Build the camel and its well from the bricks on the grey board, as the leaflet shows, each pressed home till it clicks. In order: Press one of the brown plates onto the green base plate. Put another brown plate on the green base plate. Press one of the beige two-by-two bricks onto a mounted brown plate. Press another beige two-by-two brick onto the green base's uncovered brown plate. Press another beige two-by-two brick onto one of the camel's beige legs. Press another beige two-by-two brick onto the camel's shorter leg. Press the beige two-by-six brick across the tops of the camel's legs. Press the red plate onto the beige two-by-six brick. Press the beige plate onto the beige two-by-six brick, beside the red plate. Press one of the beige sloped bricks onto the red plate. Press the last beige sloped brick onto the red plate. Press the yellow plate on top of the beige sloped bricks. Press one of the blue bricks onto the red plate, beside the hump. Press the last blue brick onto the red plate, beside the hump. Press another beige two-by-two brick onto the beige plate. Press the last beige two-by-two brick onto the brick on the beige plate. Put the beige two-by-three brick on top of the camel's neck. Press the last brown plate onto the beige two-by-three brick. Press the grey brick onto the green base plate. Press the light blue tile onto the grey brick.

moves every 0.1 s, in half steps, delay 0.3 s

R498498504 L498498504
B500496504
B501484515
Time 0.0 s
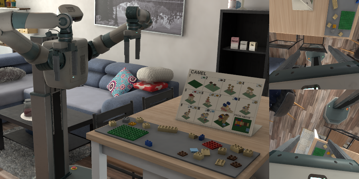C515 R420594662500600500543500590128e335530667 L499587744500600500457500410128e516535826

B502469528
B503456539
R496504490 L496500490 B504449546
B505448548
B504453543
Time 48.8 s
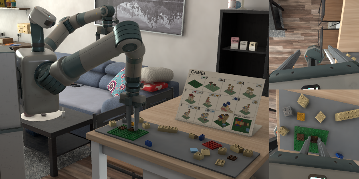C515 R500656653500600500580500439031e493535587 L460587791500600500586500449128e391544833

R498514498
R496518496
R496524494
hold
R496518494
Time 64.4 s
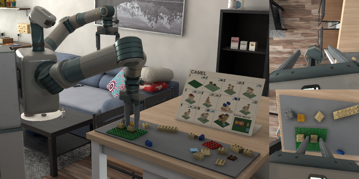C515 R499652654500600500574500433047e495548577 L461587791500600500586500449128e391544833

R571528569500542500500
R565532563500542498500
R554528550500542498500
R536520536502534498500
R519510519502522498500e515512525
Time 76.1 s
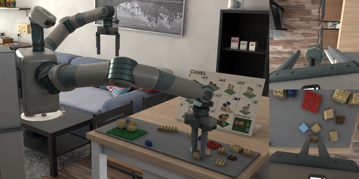C515 R568656584500600500567500425031e489564561 L461587791500600500586500449128e391544833

R400484596502550502500e477476485
R398488600502552502500e484478493
R395490601502552502500e490476500
R395492601502552502500e496470510
R393492601502550502500e501464518
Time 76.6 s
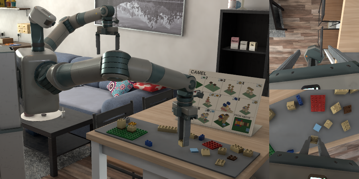C515 R552651600501600500537499407031e483558557 L460587791500600500586500449128e391544833

R395490601502550502500e509462528
R395490601500550502500
R396490600500552502500
R396492600502552500500
R395492601502552500500
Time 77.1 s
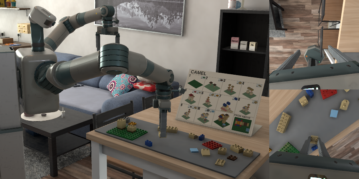C515 R531649621501600500502500400031e481552558 L461587791500600500586500449128e391544833

R398492600502550500500e529446577
R400492596502550502500
R410494586502550502500
R425496573502550502500
R446500552502542502500
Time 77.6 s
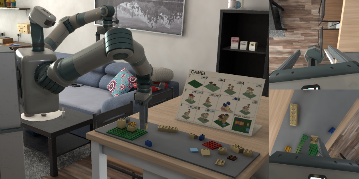C515 R511648642501600499466500406031e485540570 L460587791500600500586500449128e391544833

R469506531502528502500
R485508513
hold
hold
hold
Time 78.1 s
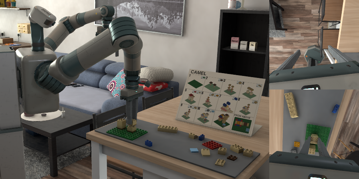C515 R499648654500600500440500420031e489531585 L460587791500600500586500449128e391544833

hold
hold
hold
R500500498
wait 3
R498502498
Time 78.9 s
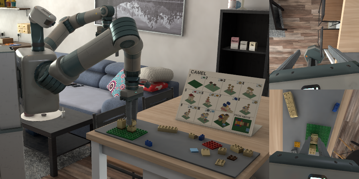C515 R498648654500600500440500420031e490531585 L460587791500600500586500449128e391544833

R498504498
R498508498
R498508498
R498512500
R498514500
R498518496
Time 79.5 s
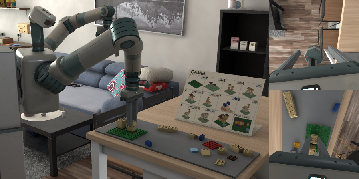C515 R499649654500600500440500420031e490532585 L460587791500600500586500449128e391544833

R496524494
hold
R496518494
R498510496
R498502498
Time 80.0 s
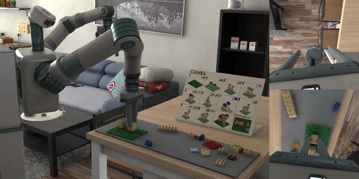C515 R499651654500600500440500420031e491532586 L460587791500600500586500449128e391544833

R498500498
hold
hold
hold
hold
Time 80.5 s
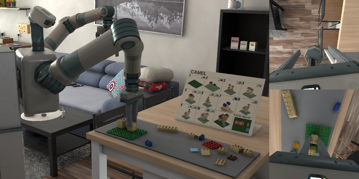C515 R499651654500600500440500420031e491532586 L461587791500600500586500449128e391544833

R498500498500500500516
hold
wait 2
R504492494500496498500
R519482485500488498500
R543478472500482500500
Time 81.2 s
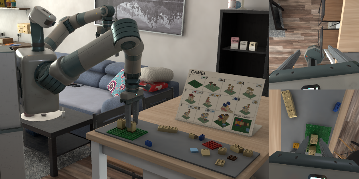C515 R499651654500600500440500420047e491532586 L461587791500600500586500449128e391544833

R570482459500480500500e490528454
R596492458500478500500e500536462
R614504465498478500500e513540481
R623512483498478500500
R626516508498478498500
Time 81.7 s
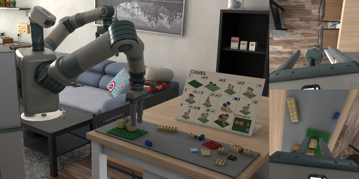C515 R506648649500600501448500415047e489534580 L460587791500600500586500449128e391544833

R621514535500476498500
R610514557500476498500
R591512566500480498500
R569510565
R546506550e532518557
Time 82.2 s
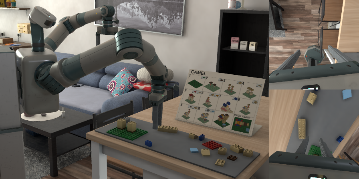C515 R531651649499600500462500408047e494541582 L461587791500600500586500449128e391544833

R523502531
hold
hold
hold
hold
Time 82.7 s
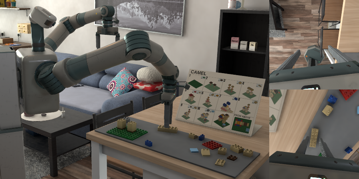C515 R544653659499600500468499405047e502544596 L461587791500600500586500449128e390544833

R498514498
R498528498
R496534498
R498528500
R498518500
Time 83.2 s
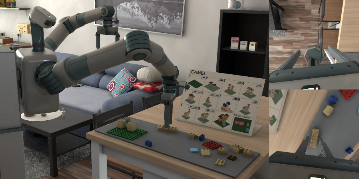C515 R544654659500600500468500405047e502545597 L460587791500600500586500449128e390544833

hold
hold
hold
hold
R498498498500500500460
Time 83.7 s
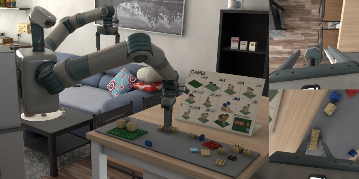C515 R544659659500600500468500405047e504547598 L460587791500600500586500449128e390544833

R498498498500500500460
R498498500500500500468
hold
R494486500500504500500
R486466499500510500500
R462448498500514498500
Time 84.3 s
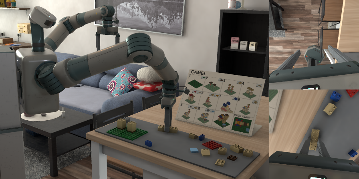C515 R544659659500600500468500405031e504547598 L460587791500600500586500449128e390544833

R428440497500518500500e469454475
R394440497500518500500e461448468
R372446496500518502500e459448468
R360454496500518502500e459450470
R356458496500518502500e466472464
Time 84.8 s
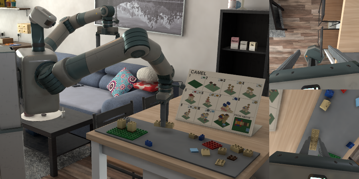C515 R537651659501600500461500408031e501542595 L461587791500600500586500449128e390544833

R356462498500520502500e468478465
R360466498500520502500e471476475
R376480497500518502500e476472493
R398500498500518502500e492486502
R430514497500514502500e506508502
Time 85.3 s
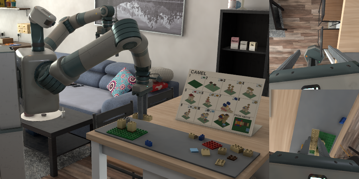C515 R509642659501600500449501414031e492533587 L460587791500600499586500449128e390544833

R462520498500510502500e518526499
R484516499e518528497
R494510500
hold
hold
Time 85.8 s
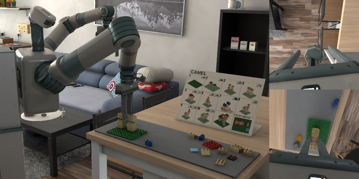C515 R493643659500600500440500420031e490531586 L460587791500600499586500449128e391544833

hold
R500500498
R500504498
R500506498
R498510498
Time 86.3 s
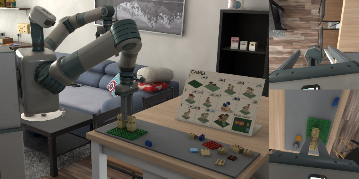C515 R492644659500600500440500420031e491533585 L460587791500600500586500449128e391544833

R498514500
R496520498
R496528494
R496538490
R496536490
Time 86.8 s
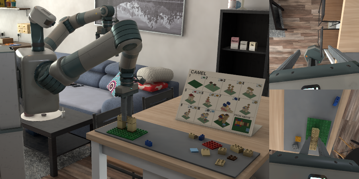C515 R492645659500600500440500420031e492534586 L460587791500600500586500449128e391544833

R496530490
R496518494
R498504498
R498502498
hold
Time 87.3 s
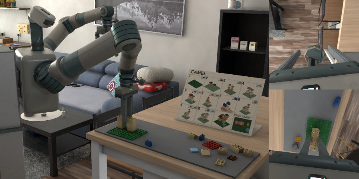C515 R492646659501600500440501420031e492534586 L460587792500600499586500449128e391544833

hold
hold
hold
R498498498500500500500
hold
hold
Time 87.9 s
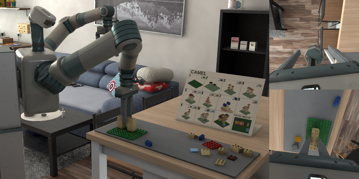C515 R492646658500600500440501420031e492534586 L460587791500600500586500449128e391544833

hold
R498498500500500500540
R498498500500500500540
R498500500500500500536
hold
R500500498
R514500491500504500500
R537504480500508500500
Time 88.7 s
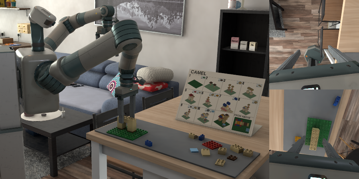C515 R492646658500600500440500420078e492534586 L460587791500600500586500449128e391544833

R567506469500510500500
R594506456500510500500
R612506447500512500500
R625506443500512500500e500540462
R629508442498512500500e505540472
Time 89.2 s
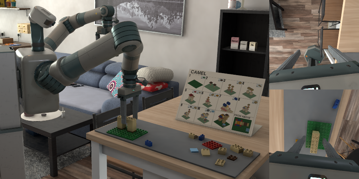C515 R497647656500600500437500422078e491535583 L460587791500600500586500449128e391544833

R631508442498512498500
R633506440498512498500
R633506440500512498500
R633506440500512498500
R633506442500512498500
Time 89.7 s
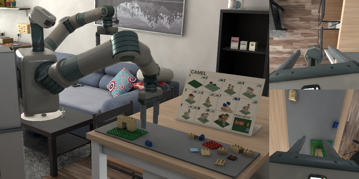C515 R520648646499600500432500427078e491543575 L460587791500600500586500449128e391544833

R633506442500512498500e533536525
R633506444498512498500e537538534
R633506442498512496500
R633506444498512496500
R629506446500512496500
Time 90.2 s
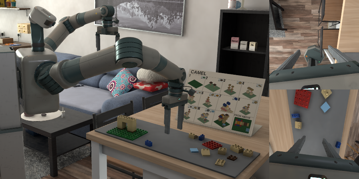C515 R550650633499600501425500434078e495549577 L461587791500600500586500449128e390544833

R624506447500512498500
R606504455500512498500
R588504464498510498500e544530590
R557500478498508498500e529514575
R530496491498504496500e518500553
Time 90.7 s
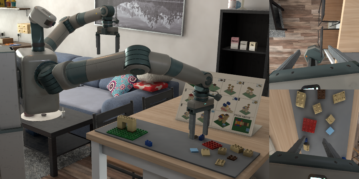C515 R577652620499600501420500440078e503558586 L461587791500600500586500449128e390544833

Re509500526
hold
hold
hold
R498520502500500500500e511504529
